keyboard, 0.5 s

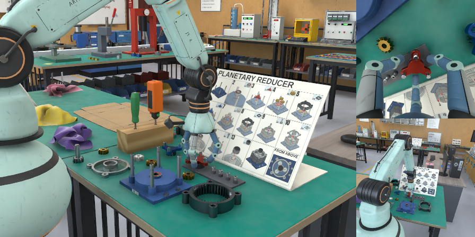R 61 422 1044, -1 100 0, 34 1 94, 55, tips 0 -35 147, 30 18 147, -30 18 147. Base. Camera 452, 0 27 96, 100 0 0

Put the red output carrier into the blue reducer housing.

> x22 thumb 0 13 -1 index -11 -7 -2 middle 12 -7 -1
